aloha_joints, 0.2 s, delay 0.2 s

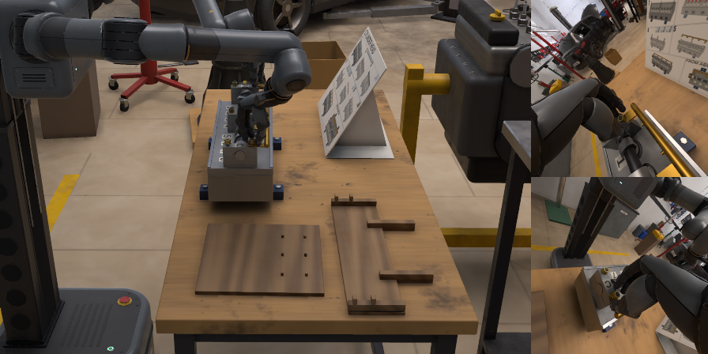R joints 87 59 -89 61 143 -98 -113, 581 -271 190, -4 7 -100, -65 75 8, 20, tips 17 29 123, 25 65 124, 6 65 124, -13 40 66. L joints 98 45 -99 102 83 -104 154, 580 146 188, 1 7 -100, -15 -99 -7, 20, tips 17 -29 123, 25 -65 125, 6 -65 125, -13 -40 66. Torso joints 671. Base. Camera 618 -1826 865, 0 89 -45, 100 1 0
[1.717, 0.791, -1.725, 1.777, 1.457, -1.819, 2.689, 0.20, 0.017, -0.029, 0.123, 0.025, -0.065, 0.125, 0.006, -0.065, 0.125, -0.013, -0.040, 0.066, 1.515, 1.026, -1.547, 1.068, 2.495, -1.713, -1.969, 0.21, 0.017, 0.029, 0.123, 0.025, 0.065, 0.124, 0.006, 0.065, 0.124, -0.013, 0.040, 0.066, 0.671, 0.000, 0.000, 0.000]

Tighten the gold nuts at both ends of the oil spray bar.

[1.831, 0.648, -1.851, 1.524, 1.815, -1.831, 2.920, 0.20, 0.017, -0.028, 0.123, 0.025, -0.065, 0.125, 0.006, -0.065, 0.125, -0.013, -0.040, 0.066, 1.531, 0.866, -1.550, 0.937, 2.349, -1.941, -2.288, 0.21, 0.017, 0.029, 0.123, 0.025, 0.066, 0.125, 0.006, 0.065, 0.125, -0.013, 0.040, 0.066, 0.671, 0.000, 0.000, 0.000]
